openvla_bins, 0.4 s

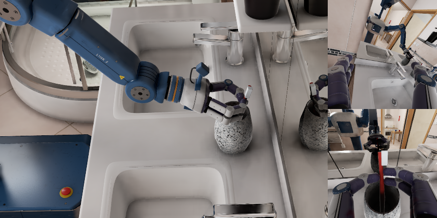R 183 -10 1139, 98 21 4, -10 65 -75, 7, tips 0 -14 129, 12 9 130, -12 10 130. L 3 -516 1515, 91 35 -23, -35 31 -88, 126, tips 0 75 145, 12 -74 147, -12 -74 147. Camera 916, -7 -72 -69

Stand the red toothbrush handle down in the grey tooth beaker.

111 124 126 128 128 128 76 128 118 129 128 141 128 128 140 128 128 128 128 128 128 128 255 128 128 128 128 128 128 128 128 128
